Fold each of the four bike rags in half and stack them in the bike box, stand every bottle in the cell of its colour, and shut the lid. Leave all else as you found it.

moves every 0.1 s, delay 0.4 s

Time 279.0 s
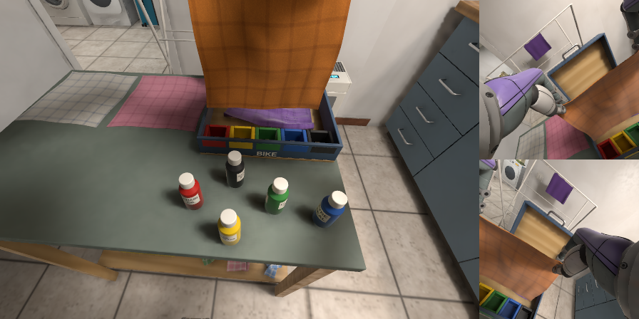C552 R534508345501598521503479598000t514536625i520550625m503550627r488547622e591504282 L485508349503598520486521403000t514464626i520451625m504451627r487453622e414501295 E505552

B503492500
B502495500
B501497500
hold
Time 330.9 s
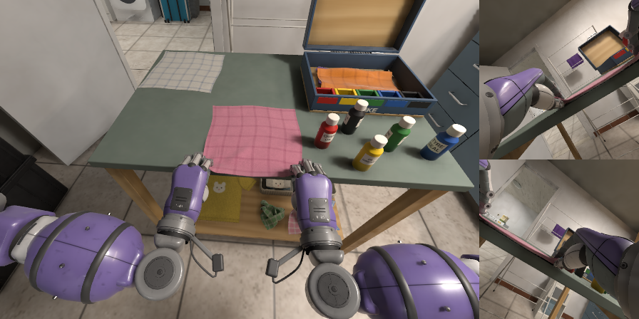C552 R531594315503557582502418557000t516548624i521560626m504562626r487556620e603568257 L481594320511558581492582443000t515451624i521439626m504441624r487444621e402564277 E505552

R502473525491500501500e505476514 L502472524490500501500i498514495m501503499e497475512
R502471526490500500500 L502471525489500501500e497473512
R502470525489500500500 L502470525489500502500e498472512
R502468523489500500500 L502468524489500502500e500472511
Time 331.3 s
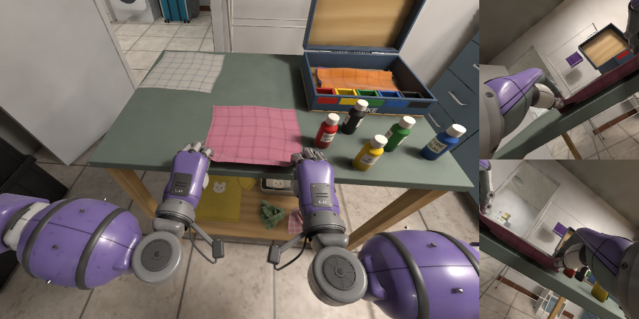C552 R532588320503562579502421562000t516549624i521560626m504560625r487556620e604563260 L482588325511561578491579439000t515451624i522440626m504442624r487444621e401559280 E505552

R502467520489500500500 L502467521489500501500e501472510
R502466517489500501500 L501466517489500501500e501472509
R501466515489500501500i499488496 L501465514490500501500e503470509
R501463514489500500500 L501463514490500501500
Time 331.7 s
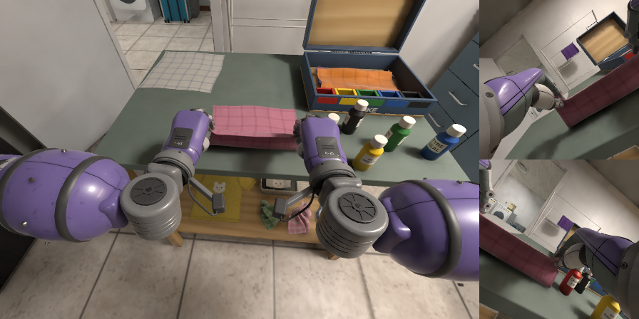C552 R533576331502573569503431573000t516549624i521561626m504559625r487556620e606552266 L482576335509573568490568428000t514451624i521440626m504442624r487444620e400548285 E505552

R501463513489500500500 L501464513489500502500
R501463512490500500500 L501464512489500502500
R501463511490500500500e494474510 L501462511490500501500
R500464509491500501500e493474509 L501463509491500501500
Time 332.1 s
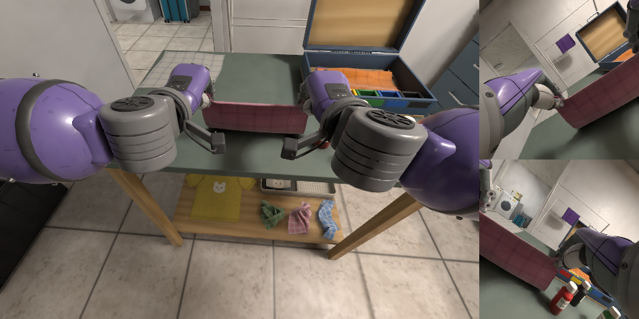C552 R533562338502583556503444583000t516549624i521561626m504559625r487556620e606540272 L483561342508583556489556418000t514451624i521440626m504442624r487444621e401536289 E505552

R501462508492500501500e492474508 L501462508492500501500
R501462505492500500500e492475507 L501463506493500501500
R500462503493500500500 L500462504493500501500m500504499
R499463503494500500500 L500462502494500501500
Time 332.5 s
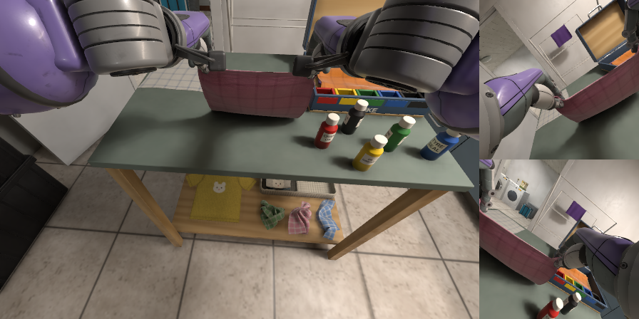C552 R534546343502590543503457590000t516549624i521561626m504559625r487556620e603529276 L484546347506591542487542410000t514451624i521440626m504442624r487444620e403524292 E505552

R500462503494500500500 L500462502494500501500e510477502
R501463502495500500500 L500463503495500501500e512477502
R500467502496500500500 L500467502495500501500e513479502
R500473502496500500500 L500473502496500500500
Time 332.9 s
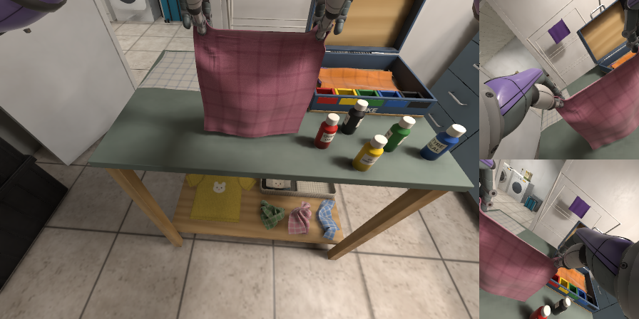C552 R534530345501595532503468595000t516549624i521561626m504559625r487556620e599518280 L484530349504595531487532406000t514451624i521440626m504442625r487444621e408515294 E505552

R500480501497500500500 L500480501497500500500
R500488501498500500500 L500488501
hold
R500499500
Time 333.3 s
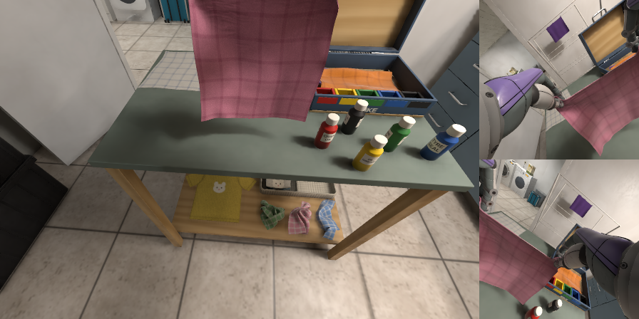C552 R534514346501597524503476597000t516549624i521561626m504559625r487556620e594509282 L484514350503597523486523404000t514450624i521440626m504442625r487444620e413505296 E505552

hold
hold
hold
hold
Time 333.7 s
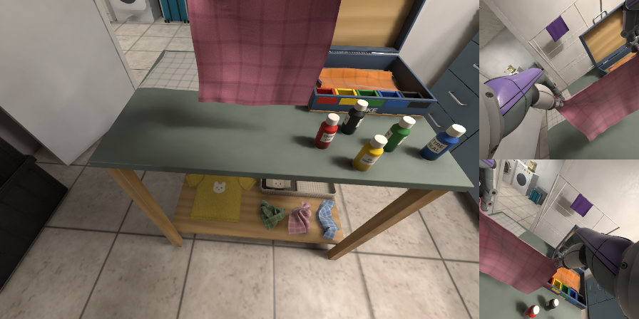C552 R534508346501598520503480598000t516549624i521561626m504559625r487556620e591505283 L484508350503598520486521403000t514450624i521440626m504442625r487444620e415502296 E505552

hold
hold
hold
hold
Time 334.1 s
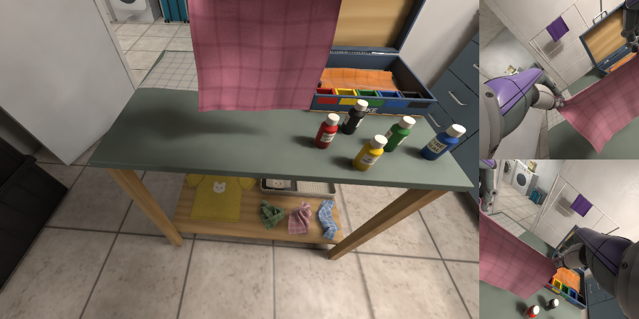C552 R534508346501598521503479598000t516549624i521561626m504559625r487556620e591505283 L484509350503598521486521403000t514450624i521440626m504442625r487444620e415502296 E505552

hold
hold
hold
hold
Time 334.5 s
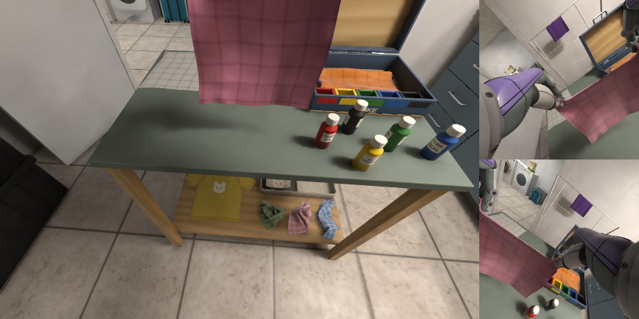C552 R534508346501598521503479598000t516549624i521561626m504559625r487556620e591505283 L484509350503598521486521403000t514450624i521440626m504442625r487444620e415502296 E505552

hold
hold
hold
hold
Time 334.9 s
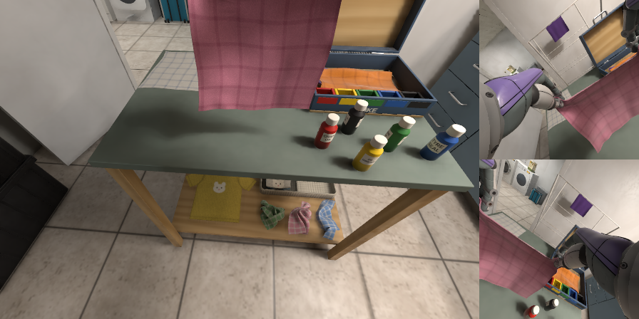C552 R534508346501598521503479598000t516549624i521561626m504559625r487556620e591505283 L484509350503598521486521403000t514450624i521440626m504442625r487444621e415502296 E505552

hold
hold
hold
hold
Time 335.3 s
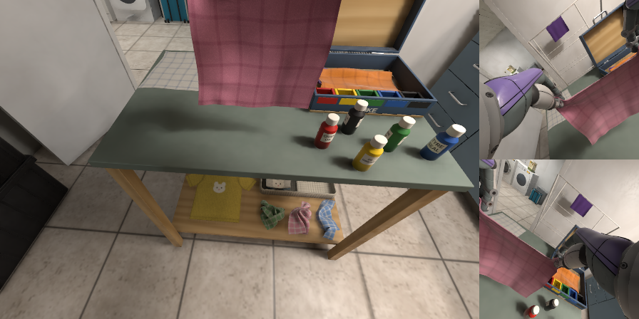C552 R534508346501598521503479598000t516549624i521561626m504559625r487556620e591505283 L484509350503598521486521403000t514450624i521440626m504442625r487444621e415502296 E505552

hold
hold
hold
hold
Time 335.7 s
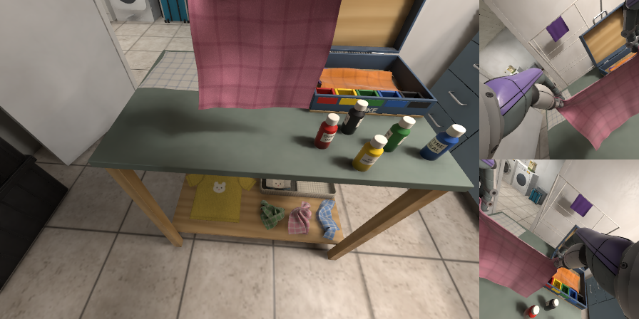C552 R534508346501598521503479598000t516549624i521561626m504559625r487556620e591505283 L484509350503598521486521403000t514450624i521440626m504442625r487444620e415502296 E505552

hold
hold
hold
hold
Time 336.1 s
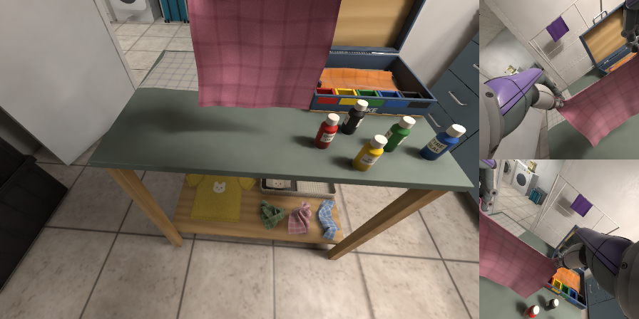C552 R534508346501598521503479598000t516549624i521561626m504559625r487556620e591505283 L484509350503598521486521403000t514450624i521440626m504442625r487444621e415502296 E505552

hold
hold
hold
hold
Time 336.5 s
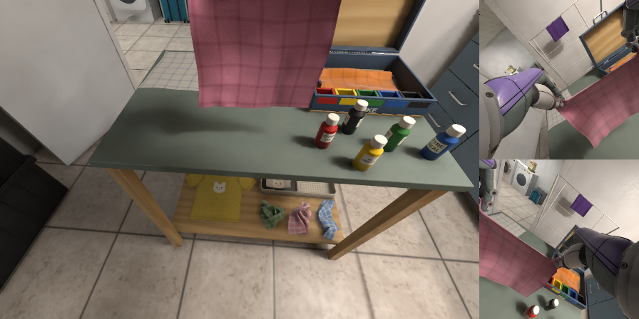C552 R534508346501598521503479598000t516549624i521561626m504559625r487556620e591505283 L484509350503598521486521403000t514450624i521440626m504442625r487444620e415502296 E505552

hold
hold
hold
hold
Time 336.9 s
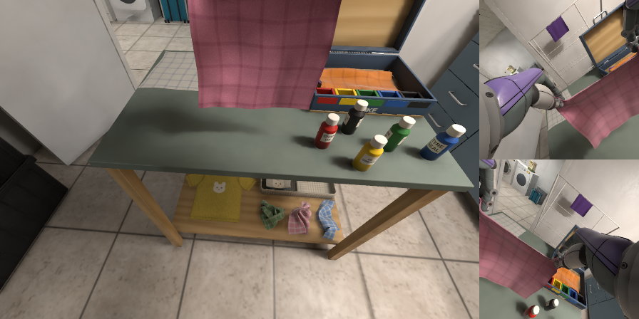C552 R534508346501598521503479598000t516549624i521561626m504559625r487556620e591505283 L484509350503598521486521403000t514450624i521440626m504442625r487444621e415502296 E505552

hold
B501498500
B503495500
B506491500
B508487500
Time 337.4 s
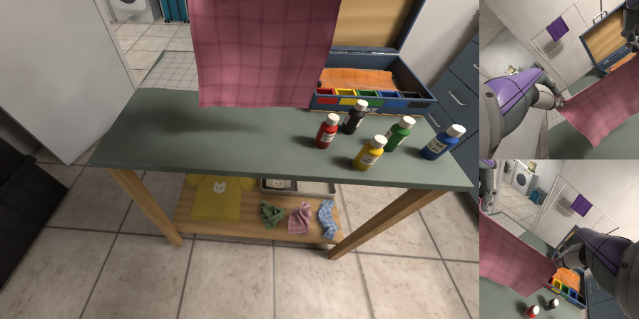C552 R534508346501598521503479598000t516549624i521561626m504559625r487556620e591505283 L484509350503598521486521403000t514450624i521440626m504442625r487444620e415502296 E505552

B510483500
B512480500
B515477500
B516474500
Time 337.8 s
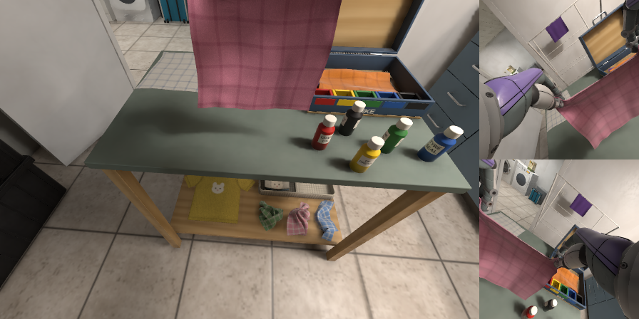C552 R534508346501598521503479598000t516549624i521561626m504559625r487556620e591505283 L484508350503598521486521403000t514450624i521440626m504442625r487444621e415502296 E505552

B518471500
B519469500
B520467499
B522464499
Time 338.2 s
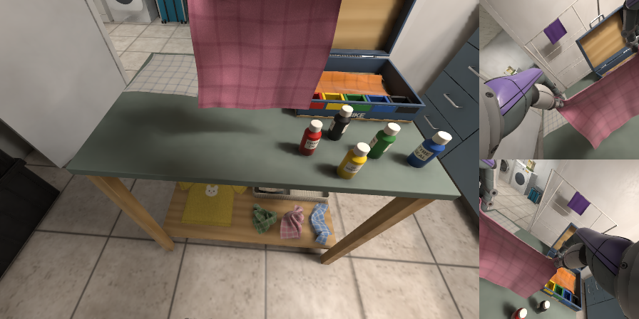C552 R534508346501598521503479598000t516549624i521561626m504559625r487556620e590505283 L484509350503598521486521403000t514450624i521440626m504442625r487444621e414502295 E505552

B523463500
B524461500
B524461500
B524461500
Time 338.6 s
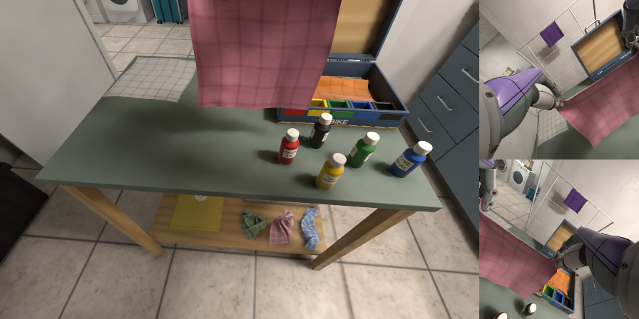C552 R534508346501598521503479598000t516549624i521561626m504559625r487556620e589505282 L484509350503598521486521403000t514450624i521440626m504442625r487444621e413502295 E505552

B524461500
B523461500
B523462499
B522464499
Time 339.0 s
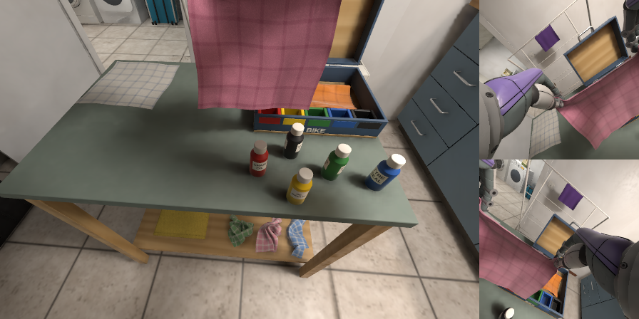C552 R534508346501598521503479598000t516549624i521561626m504559625r487556620e589505282 L484509350503598521486521403000t514450624i521440626m504442625r487444620e413502295 E505552

B522465500
B520468500
B518471500
B517472500
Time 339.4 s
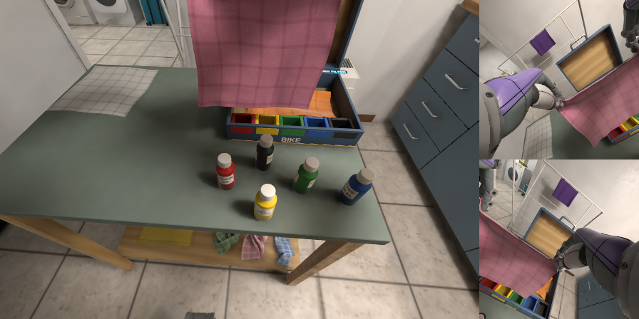C552 R534508346501598521503479598000t516549624i521561626m504559625r487556620e589505282 L484509350503598521486521403000t514450624i521440626m504442625r487444621e413502295 E505552

B515475500
B513479500
B511482500
B509485500
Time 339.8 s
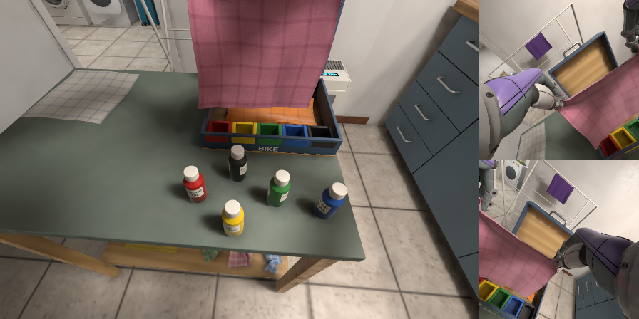C552 R534508346501598521503479598000t516549624i521561626m504559625r487556620e590505282 L484509350503598521486521403000t514450624i521440626m504442625r487444620e414502295 E505552

B507490500
B504494500
hold
hold
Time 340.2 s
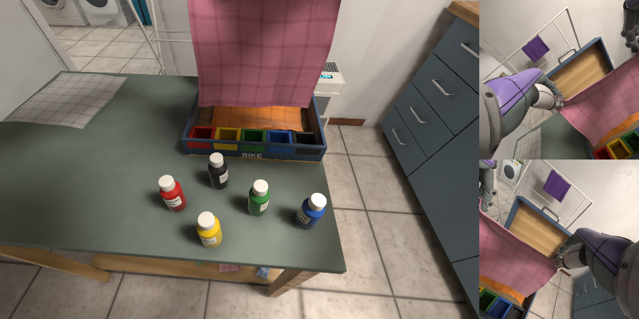C552 R534508346501598521503479598000t516549624i521561626m504559625r487556620e590505283 L484509350503598521486521403000t514450624i521440626m504442625r487444621e414502295 E505552

hold
hold
hold
hold
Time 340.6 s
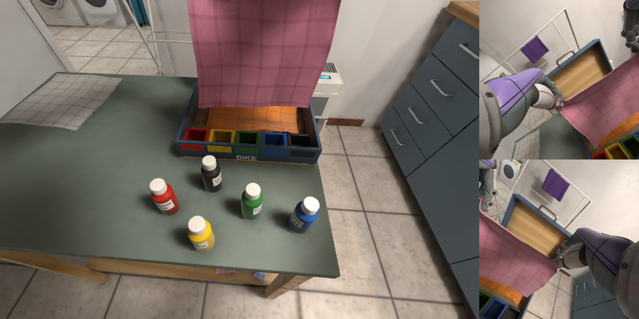C552 R534509346501598521503479598000t516549624i521561626m504559625r487556620e591505283 L484509350503598521486521403000t514450624i521440626m504442625r487444621e415502296 E505552

hold
hold
hold
hold
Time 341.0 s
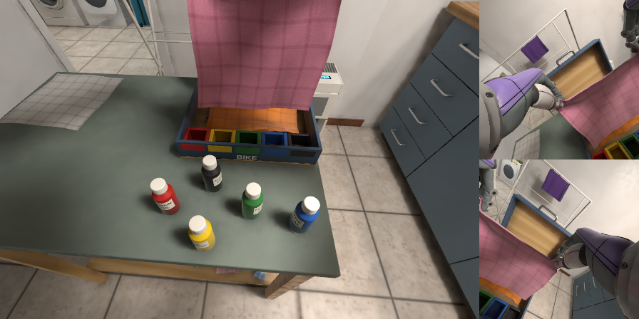C552 R534508346501598521503479598000t516549624i521561626m504559625r487556620e591505283 L484509350503598521486521403000t514450624i521440626m504442625r487444621e415502296 E505552

hold
hold
hold
hold
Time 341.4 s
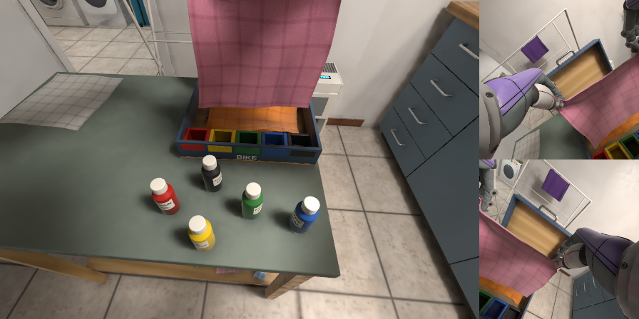C552 R534508346501598521503479598000t516549624i521561626m504559625r487556620e591505283 L484509350503598521486521403000t514450624i521440626m504442625r487444621e415502296 E505552

hold
hold
hold
hold
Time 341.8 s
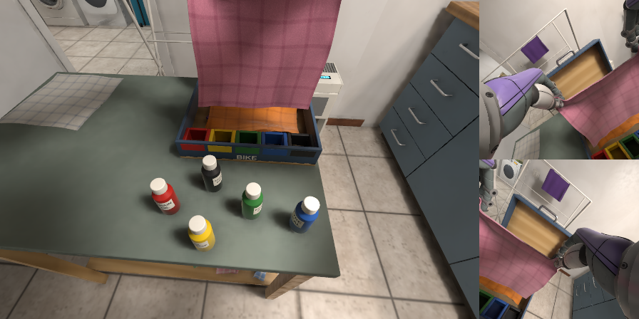C552 R534508346501598521503479598000t516549624i521561626m504559625r487556620e591505283 L484509350503598521486521403000t514450624i521440626m504442625r487444620e415502296 E505552

hold
hold
hold
hold
hold
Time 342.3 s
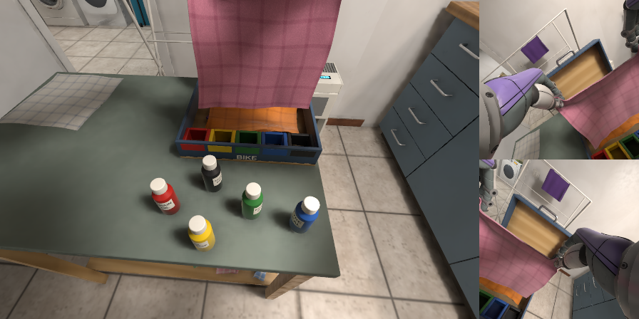C552 R534508346501598521503479598000t516549624i521561626m504559625r487556620e591505283 L484509350503598521486521403000t514450624i521440626m504442625r487444621e415502296 E505552

hold
hold
hold
hold
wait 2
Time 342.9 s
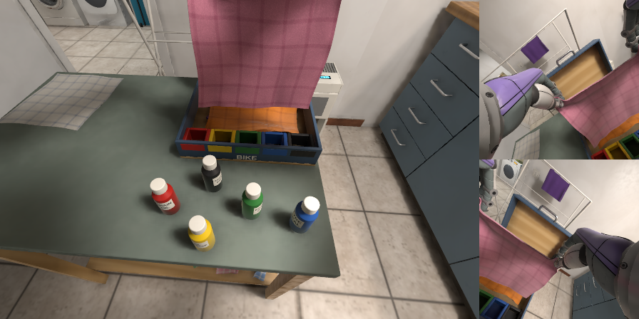C552 R534508346501598521503479598000t516549624i521561626m504559625r487556620e591505283 L484509350503598521486521403000t514450624i521440626m504442625r487444620e415502296 E505552

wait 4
R500505501 L500505502
R499511501 L500510504
R499517502 L499516506
R499521503 L499520507
R499524503 L500523508
R499525503 L500525509
R499526503 L499526508
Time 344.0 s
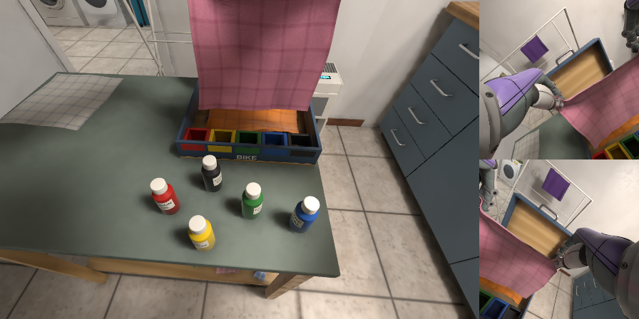C552 R534511346501598521503479598000t516549624i521561626m504559625r487556620e592507283 L484511351503598521486521403000t514450624i521440626m504442625r487444621e415503296 E505552

R500526505 L499527507500499500500
R501525508 L500526506e496511500
R501523511e502510500 L501526505e497509501
R502522514e500509501 L500526507
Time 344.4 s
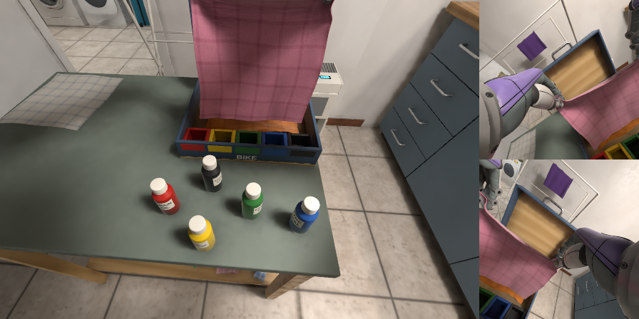C552 R533520347501598521503479598000t516549624i521561626m504559625r487556620e593512284 L484520355503598521486521403000t514450624i521440626m504442625r487444621e413509297 E505552

R502520517e500509501 L500525509
R501520518 L501523513
R501519518 L501521516
R501519519 L501521517
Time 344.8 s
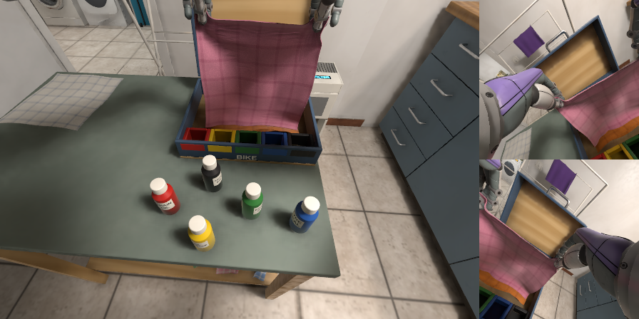C552 R533531351501598521503479598000t516549624i521561626m504559625r487556620e594518284 L484531357503598521487521403000t514450624i521440626m504442625r487444621e412514297 E505552

R502519519 L502520518
R502519519 L502520519
R502519518 L501519518
R501519518 L501520518
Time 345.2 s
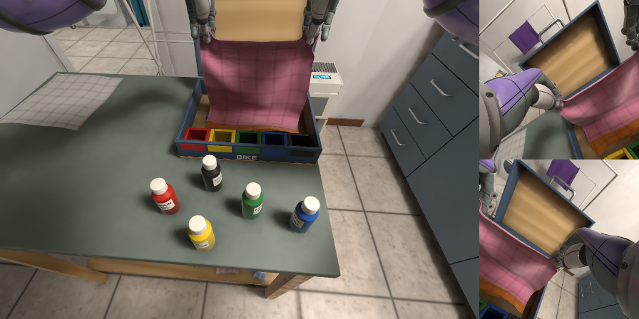C552 R534540358501598521503479598000t516549624i521561626m504559625r487556620e593522285 L484541363503598521487521403000t514450624i521440626m504442625r487444621e412519298 E505552

R501519518 L502519518
R502519519 L501520518e508506504
R502519518 L501519518
R501517517 L501517517
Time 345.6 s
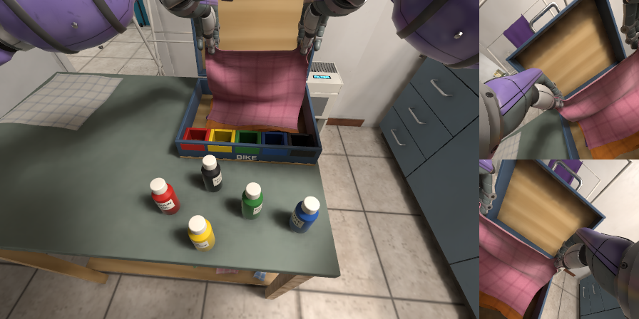C552 R535548366501598520503480598000t516549624i521561626m504559625r487556620e591526287 L485550370503598520487521403000t514450624i521440626m504442625r487444621e415524300 E505552

R501514515 L501515514
R500511510 L501511510
R501507507 L501508507
R501503504 L500504503
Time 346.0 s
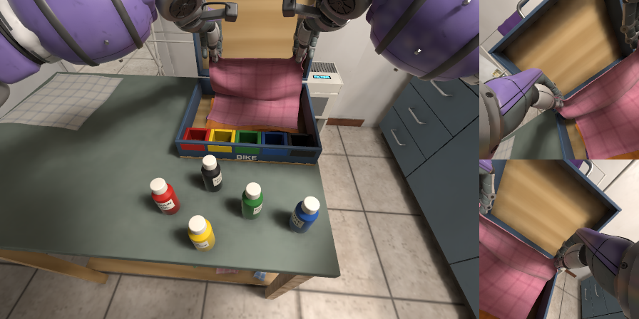C552 R535556374501598520503480598000t516549624i521561626m504559625r487556620e588530289 L485558378503598520487521403000t514450624i521440626m504442625r487444621e419527302 E505552

R500501501 L500501501
hold
hold
hold
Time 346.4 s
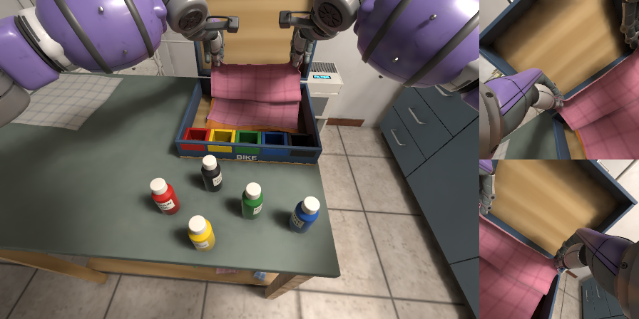C552 R536561379501598520503479598000t516549624i521561626m504559625r487556620e585532290 L486564383503598521487521403000t514450624i521440626m504442625r487444621e422529303 E505552

hold
R500496498 L500495499
R500491496e503492499 L500490497
R499485494 L500484496
R499482492 L499482495
R500480490 L499479492
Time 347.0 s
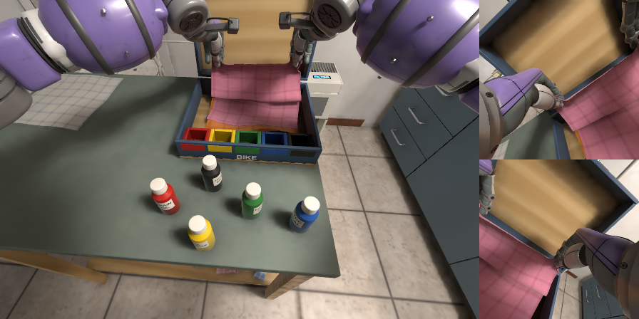C552 R536561379501598521503479598000t516549624i521561626m504559625r487556620e585533290 L486564383503598521487521403000t514450624i521440626m504442625r487444620e422530303 E505552

R499480487 L499478490
R499482484 L499479487
R499483483 L499481485e492488496
R499482483 L499483483
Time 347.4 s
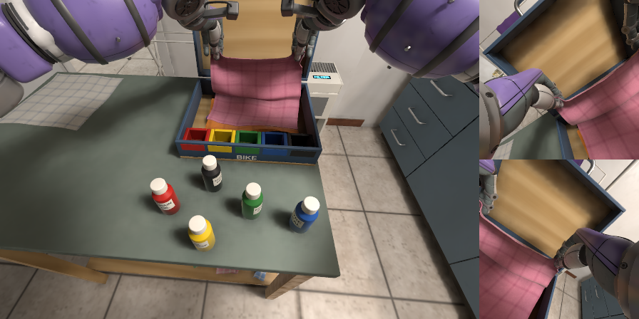C552 R535555376501598521503479598000t516549624i521561626m504559625r487556620e586530289 L486557381503598521487521403000t514450624i521440626m504442625r487444620e421527302 E505552

R498482482 L498482482
R498483483 L498483482
R499483483 L499483482
R499483483 L499482482
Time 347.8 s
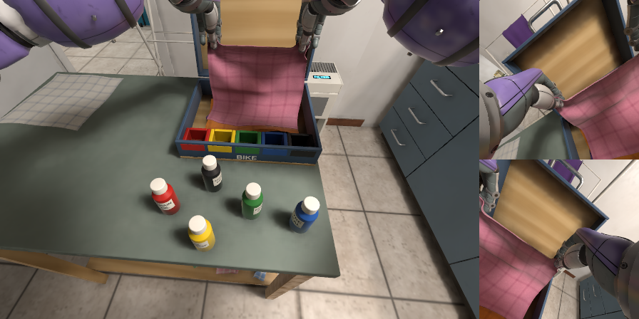C552 R535547370501598521503479598000t516549624i521561626m504559625r487556620e589526288 L485548375503598521487521403000t514450624i521440626m504442625r487444621e418523301 E505552

R498483482e505488496 L499482482
R498483483 L499483482
R499483483 L498483482
R499483482 L498484481
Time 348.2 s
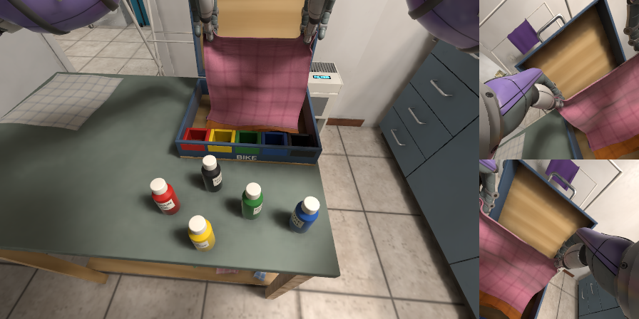C552 R534540362501598521503479598000t516549624i521561626m504559625r487556620e591523286 L484541368503598521487521403000t514450624i521440626m504442625r487444621e415519300 E505552

R499485482 L498487481e495490495
R499486483 L499489481
R499488485 L499491483
R499492489 L499494487
